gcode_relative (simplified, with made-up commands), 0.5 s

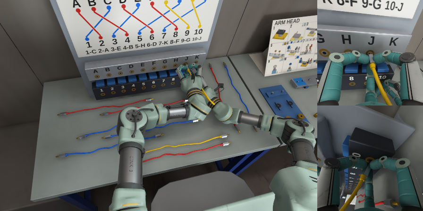R 696 -181 918, 93 36 -4, -11 18 -98, 10, tips 0 -16 130, 9 4 131, -13 4 131. L 689 -130 1043, 99 -11 -2, -8 -81 57, 9, tips 0 15 131, 10 -5 131, -11 -5 131. Base. Camera 74 168 1698, 55 -16 -82, -23 -97 3

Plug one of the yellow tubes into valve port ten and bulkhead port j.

T1 G91 G1 X0.0 Y0.0 Z0.0 A0.0 B0.0 C0.0 S0.0
T2 G91 G1 X10.9 Y0.2 Z0.6 A0.0 B0.0 C0.0 S0.0
T2 M100 (thumb) 0.0 -1.1 -1.1
T2 M100 (index) 1.1 0.1 0.0
T2 M100 (middle) -1.1 1.4 -1.1
